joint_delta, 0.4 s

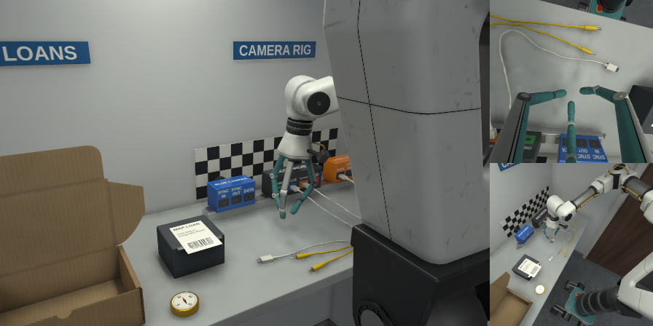R joints 82 49 -108 117 71 -66 -2, 511 -169 73, 6 8 -100, 27 96 9, 27, tips 0 -18 199, 23 13 199, -13 7 199. Torso joints 467. Base. Camera -178 280 481, 85 -41 -33, -43 -90 1

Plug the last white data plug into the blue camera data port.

R509444473535496469392501t500500500i500500500m500500500 T502
